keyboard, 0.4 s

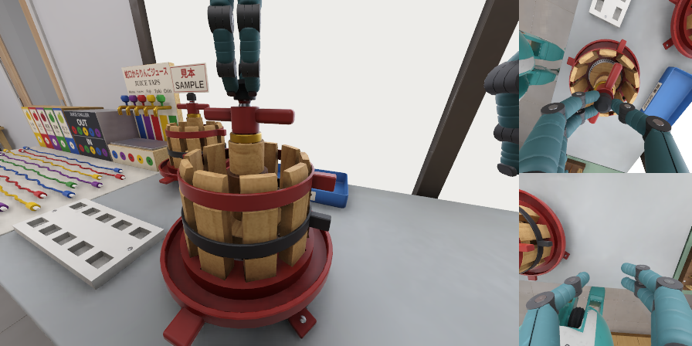R 204 31 100, 0 100 1, 96 1 -27, 45, tips 0 -32 146, 12 30 147, -12 30 147. L -18 -21 222, -1 100 -2, 6 2 100, 15, tips 0 15 144, 12 -16 146, -12 -17 146. Base. Head 30 23. Camera 249, 0 38 92, 100 0 0

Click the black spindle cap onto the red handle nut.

L> w1 z12 thumb 0 38 17 index 0 -32 12 middle 0 -31 10
